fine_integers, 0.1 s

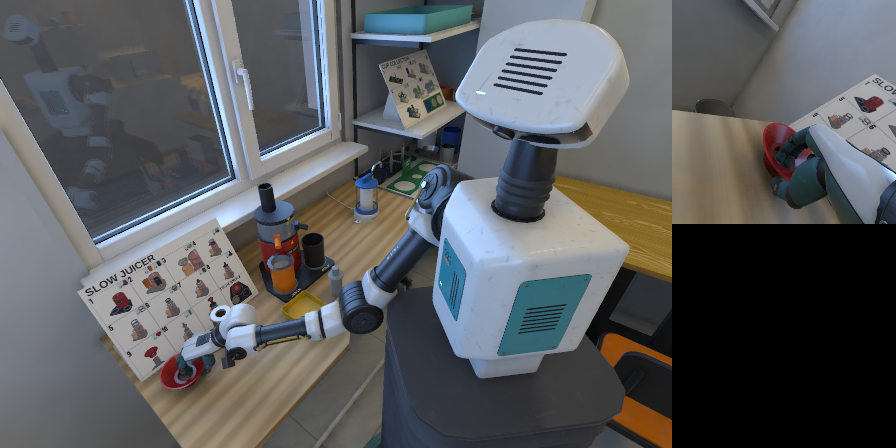R 648 -205 27, 27 1 -96, 96 2 27, 22, tips 15 29 124, 23 66 125, 6 66 125, -10 40 65, -21 39 59. Base. Camera 276 385 884, -5 -82 -57, -99 10 -5
64810,-20493,2713,20536,21016,2960,2180,1545,2929,12355,2337,6574,12477,616,6644,12494,-1005,4003,6531,-2142,3920,5888,0,0,0

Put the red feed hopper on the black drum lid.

65179,-20521,2187,20544,20971,2987,2591,1515,2551,12424,2337,6774,12577,616,6668,12518,-1005,4003,6631,-2062,3890,5943,13,10,2
